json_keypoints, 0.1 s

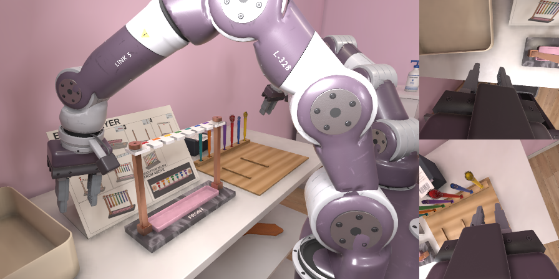R 587 -482 186, 44 -7 -90, -25 -97 -4, 26. L 467 410 205, 24 12 -96, -16 -97 -16, 42. Base. Camera -13 567 486, 63 -70 -35, -75 -67 -1
{"right": {"points": [534.3, -472.9, 293.2, 592.9, -459.3, 186.8, 581.2, -504.1, 184.8]}, "left": {"points": [438.5, 395.1, 320.4, 462.2, 379.3, 199.8, 471.9, 439.8, 209.7]}, "base": [0.0, 0.0, 0.000]}

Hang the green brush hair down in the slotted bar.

{"right": {"points": [531.3, -447.0, 282.3, 603.4, -441.8, 183.7, 581.7, -482.2, 176.6]}, "left": {"points": [438.3, 395.4, 320.2, 462.1, 379.6, 199.6, 471.8, 440.1, 209.6]}, "base": [-0.2, 0.0, 0.000]}
